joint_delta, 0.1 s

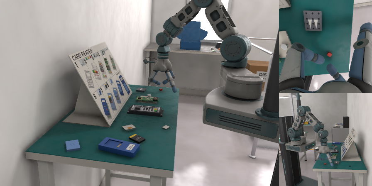R joints 62 -60 29 113 0 38 118, 502 -156 28, -1 1 -100, -49 -87 0, 15, tips 0 -17 127, 124 0 138, 0 17 128, -124 0 138. Torso joints 571. Base. Camera -94 1029 429, 50 -81 -32, -84 -54 3

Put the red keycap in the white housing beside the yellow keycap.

R499517525482503490484501t500500500i499500500m500499500r500500500 B500500500
